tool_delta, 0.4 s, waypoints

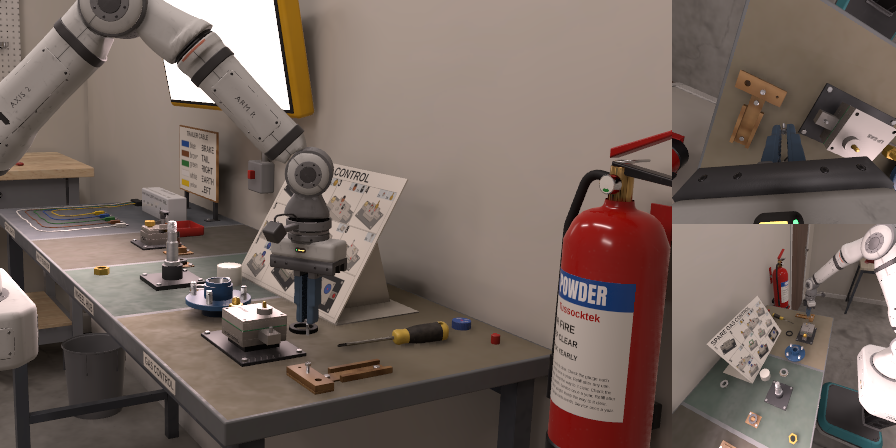R -33 378 1256, 1 100 0, -88 1 48, 8. Camera 465, 1 18 98, 100 -3 0

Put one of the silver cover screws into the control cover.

R452528481500500408492
